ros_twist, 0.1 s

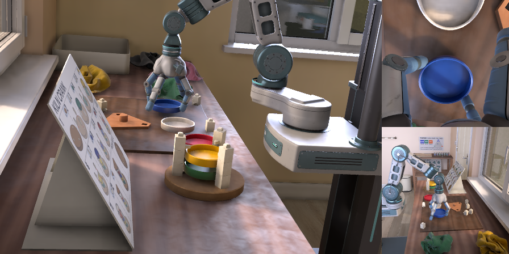R 465 -180 45, 1 0 -100, 84 -55 1, 96, tips 0 -57 157, 118 0 143, 0 59 158, -118 0 143. Camera 650 1476 509, -15 -94 -31, -99 13 9

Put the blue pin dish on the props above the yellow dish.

twist: {linear: {x: -0.009, y: 0.113, z: 0.144}, angular: {x: 0.00, y: 0.00, z: 0.00}}
gripper: {position: 0.082}
thumb: {thumb_x: 0.000, thumb_y: 0.000, thumb_z: 0.000}
index: {index_x: -0.022, index_y: 0.000, index_z: 0.014}
middle: {middle_x: 0.000, middle_y: 0.000, middle_z: 0.000}
ring: {ring_x: 0.021, ring_y: 0.000, ring_z: 0.016}
